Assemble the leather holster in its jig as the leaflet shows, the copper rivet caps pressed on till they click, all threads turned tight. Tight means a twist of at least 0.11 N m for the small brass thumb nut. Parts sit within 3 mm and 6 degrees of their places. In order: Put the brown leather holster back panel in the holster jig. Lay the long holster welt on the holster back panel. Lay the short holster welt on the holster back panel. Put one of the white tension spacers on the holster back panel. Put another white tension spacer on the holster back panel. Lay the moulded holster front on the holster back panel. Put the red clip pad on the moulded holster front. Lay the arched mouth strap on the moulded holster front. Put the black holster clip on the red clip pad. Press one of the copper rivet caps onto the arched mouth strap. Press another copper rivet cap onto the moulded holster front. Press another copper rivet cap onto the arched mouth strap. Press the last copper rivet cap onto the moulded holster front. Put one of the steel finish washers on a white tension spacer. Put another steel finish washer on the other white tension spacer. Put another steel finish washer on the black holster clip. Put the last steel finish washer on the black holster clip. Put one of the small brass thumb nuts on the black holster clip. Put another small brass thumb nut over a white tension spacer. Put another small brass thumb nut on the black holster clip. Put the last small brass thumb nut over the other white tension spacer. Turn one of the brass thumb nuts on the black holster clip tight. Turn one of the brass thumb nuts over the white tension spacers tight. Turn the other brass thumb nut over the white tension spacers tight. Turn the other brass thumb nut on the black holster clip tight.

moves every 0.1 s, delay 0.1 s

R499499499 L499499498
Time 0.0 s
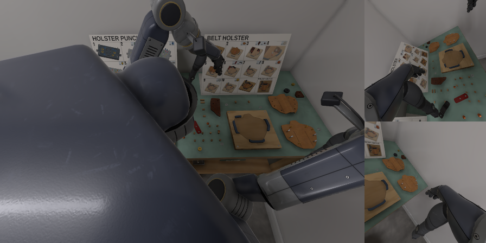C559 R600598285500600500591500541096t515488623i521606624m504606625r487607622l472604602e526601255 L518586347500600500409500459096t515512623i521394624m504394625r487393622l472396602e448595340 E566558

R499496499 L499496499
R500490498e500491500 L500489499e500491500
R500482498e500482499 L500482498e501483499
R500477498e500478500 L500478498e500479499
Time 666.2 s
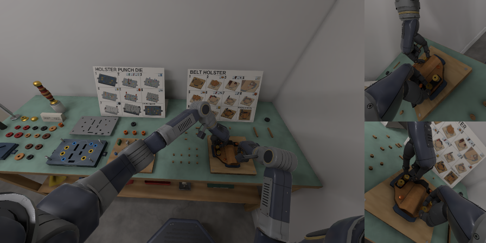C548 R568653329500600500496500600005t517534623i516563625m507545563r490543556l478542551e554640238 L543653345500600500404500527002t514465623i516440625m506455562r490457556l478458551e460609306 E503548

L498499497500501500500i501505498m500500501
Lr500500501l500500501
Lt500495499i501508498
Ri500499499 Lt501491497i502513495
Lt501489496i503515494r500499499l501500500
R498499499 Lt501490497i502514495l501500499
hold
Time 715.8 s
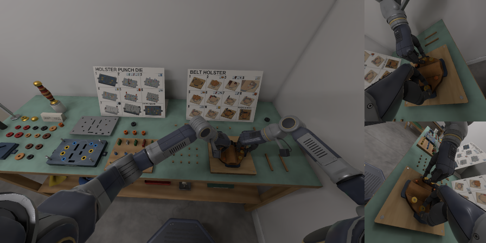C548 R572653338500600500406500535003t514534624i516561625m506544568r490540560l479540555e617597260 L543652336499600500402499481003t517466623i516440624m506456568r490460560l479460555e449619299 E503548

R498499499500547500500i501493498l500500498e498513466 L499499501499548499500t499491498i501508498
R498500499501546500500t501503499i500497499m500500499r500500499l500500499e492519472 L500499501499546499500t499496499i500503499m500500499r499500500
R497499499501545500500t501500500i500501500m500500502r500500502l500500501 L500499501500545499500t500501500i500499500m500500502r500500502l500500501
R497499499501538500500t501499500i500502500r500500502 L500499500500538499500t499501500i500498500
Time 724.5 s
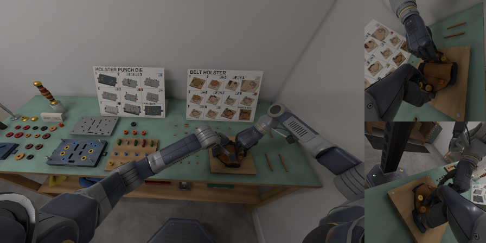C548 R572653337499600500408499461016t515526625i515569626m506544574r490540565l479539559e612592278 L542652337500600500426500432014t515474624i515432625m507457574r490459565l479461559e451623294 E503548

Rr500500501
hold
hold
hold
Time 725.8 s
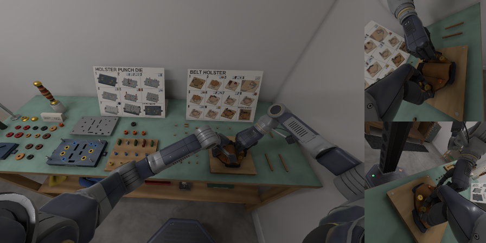C548 R572653337500600500406500467004t515533624i516560625m507544571r490540564l479539558e612592277 L542652336500600499422499437004t515467624i516439625m507457572r490459564l479461558e451623294 E503548

R499499499500543499500t501507498i500495498m500500497l501500497 L499499499500543500500t500490497i501509497m500500497r500500497l501499498
R499499499501544500500t502508498i500493498m500500497r500500497e509511458 L499499499500544499500m500500497r500500497l500500498
R499499499501545500500t503511497i501491497m500500497l500500498 L498499499500545499500m500500497l500500498
R499499499500542501500m500500497r499500497l500500498 L498499499500542499500m500500497r500500497l500500498
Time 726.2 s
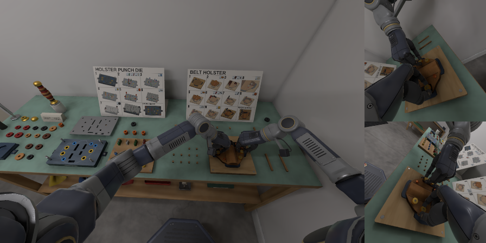C548 R572654337500600500405501532004t514533624i516560625m507544568r491540560l480539554e617597261 L542653336499600500400499497003t516466624i515439625m507456569r490459561l479460555e449617301 E503548

R498499499500526501500t504511497m500500497e502503480 L499499499500526499500
Rt504510497i501491497m500500497r500501498l500501498 Li502511497m500500497r500499497l500499498
Ri501492498m500501498 Lt499491497i502509497m500500497l500499498
Rt504510497m500501498r500501499l500501499 L499499499500500500500t498493498i501508498r500499498
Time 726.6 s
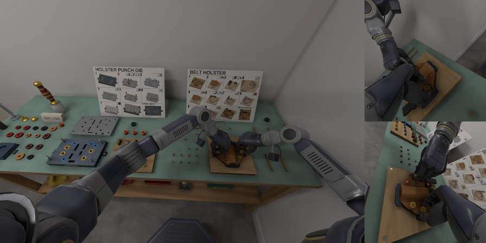C548 R572654337500600500420500560004t514533624i516560625m507544564r490541558l479540552e618599251 L542652336500600500404500528004t517466624i516439625m507456565r490459558l479460553e453611306 E503548

Rt503507498i500495498 Lt499494498i501506498m500499499
R499499499t501503499i500498499m500499500 Lt500498499i500502499m500500501r500500501
Rt500499500i500501500m500499501 L499499499500499500500t500501500i500499500l500500501
Rt500498500i500502500 Lt500502500i500498500
R499499499500496500500t500497500i500503500 L499499499500497500500t500503500i500497500
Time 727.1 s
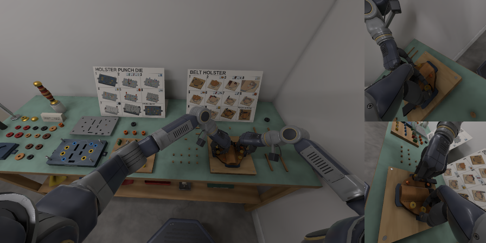C548 R572654337500600500419500559006t513531624i516561625m507544563r490541557l479541552e618599251 L542652336500600500404500528006t517468624i515438625m507456564r490459558l478459552e453611306 E503548

R500500499500481500500t500496500i500504500 L499500499500482500500t500503500i500496500
R501500499500465499500t501496500i500504500m500501504r500499504l500499504 L499500499500465500500t500504500i500497500m500500501l500501501
R499499500500457500500t501497500i499504500m500500506l500499503e495490540 L499499499500457500500i500498500m500500505r500501504l500500502
R498499500500456500500t501498500i499504501m500500506r500501505l500499506 L499499499500456500500t499503500i500498500m499500506l500500503
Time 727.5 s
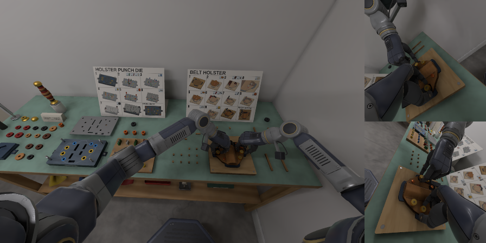C548 R572654337500600500406500534012t513527624i516565625m507544564r490541558l479540552e617598258 L542653336500600500400500500011t516472624i515434625m507456565r490459558l478459553e449615303 E503548

R499499500501456500500r500500505 L499499499500456500500m499500506l500500503
R500499499500458500500i500501500m499500502l500500504e487485541 L500499498500458500500m500500502r500500502l500500503
R499499499500474500500m499500502r500500502 L500499498501474500500m500500502r500500502
R499499499i500499500m500500502r500500501 L500499499501491500500m500500502r500500502
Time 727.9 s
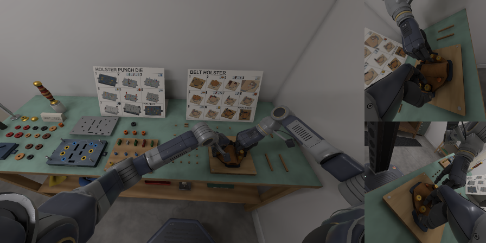C548 R572653337499600500405499469016t514526624i515569625m507544570r490540565l478539558e613593276 L542652336500600499421500438015t516474624i516432625m506457571r490460562l478460556e450622296 E503548

Rt501500500m500500502 Lr500500502l501500501
Rm500500502r500500501 Lm500500502r500500502l501501502
Lr500500502
Rm500500502
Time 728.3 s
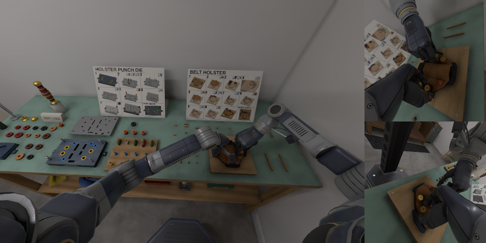C548 R572653337499600500408500462015t515525624i515568625m506544573r490540566l478539559e612592278 L542652336500600500427500432015t516474624i516432625m506457574r490460565l479460559e451622295 E503548

Rm500500501
hold
hold
hold
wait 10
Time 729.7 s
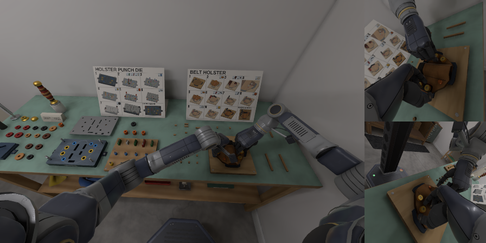C548 R572653337500600500407500462015t515525624i515568625m506544574r490540566l478539559e612592278 L542652336500600500426500432015t516474624i516432625m506457574r490460566l479460559e451622295 E503548

hold
hold
hold
hold
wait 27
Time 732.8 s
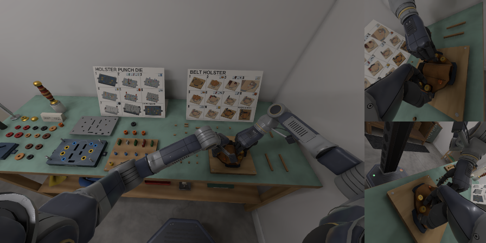C548 R572653337500600500407500462015t515525624i515568625m506544574r490540566l478539559e612592278 L542652336500600500426500432015t516474624i516432625m506457574r490460566l479460559e451622295 E503548

hold
hold
hold
hold
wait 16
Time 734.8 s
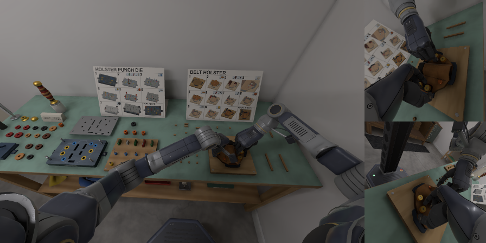C548 R572653337500600500407500462015t515525624i515568625m506544574r490540566l478539559e612592278 L542652336500600500426500432015t516474624i516432625m506457574r490460566l479460559e451622295 E503548

hold
hold
hold
hold
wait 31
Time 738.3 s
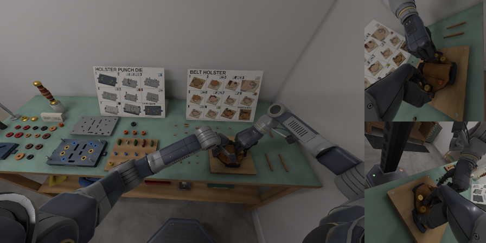C548 R572653337500600500407500462015t515525624i515568625m506544574r490540566l478539559e612592278 L542652336500600500426500432015t516474624i516432625m506457574r490460566l479460559e451622295 E503548

hold
hold
hold
hold
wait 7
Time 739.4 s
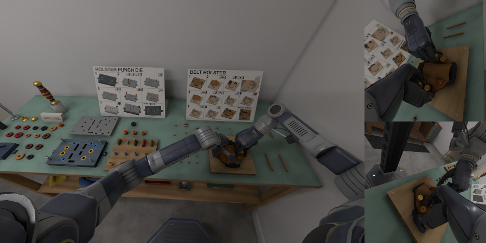C548 R572653337500600500407500462015t515525624i515568625m506544574r490540566l478539559e612592278 L542652336500600500426500432015t516474624i516432625m506457574r490460566l479460559e451622295 E503548

hold
hold
hold
hold
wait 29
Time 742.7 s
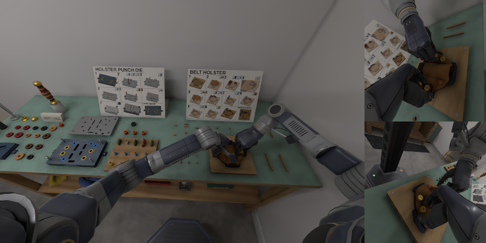C548 R572653337500600500407500462015t515525624i515568625m506544574r490540566l478539559e612592278 L542652336500600500426500432015t516474624i516432625m506457574r490460566l479460559e451622295 E503548

hold
hold
hold
hold
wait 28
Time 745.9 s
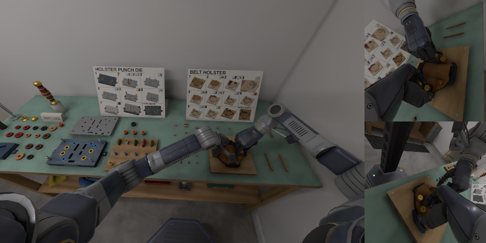C548 R572653337500600500407500462015t515525624i515568625m506544574r490540566l478539559e612592278 L542652336500600500426500432015t516474624i516432625m506457574r490460566l479460559e451622295 E503548

hold
hold
hold
hold
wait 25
